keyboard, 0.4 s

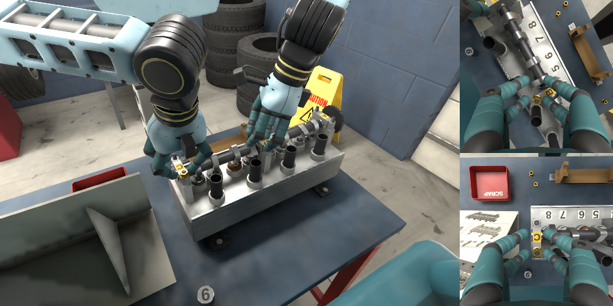R -92 316 333, -14 96 26, 88 0 47, 20, tips 19 -18 131, 19 18 131, -19 18 131, -19 -18 131. L 59 317 405, -29 96 1, 2 0 100, 20, tips 19 18 131, 19 -18 131, -19 -18 131, -19 18 131. Base. Camera 509, 0 66 75, 100 0 0

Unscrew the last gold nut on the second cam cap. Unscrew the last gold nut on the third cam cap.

R> w1 x11 thumb 0 5 0 index 0 -5 0 middle 0 -6 0 ring 0 5 0 L> d2 w1 x11 thumb 0 -5 0 index 0 5 0 middle 0 6 0 ring 0 -5 0
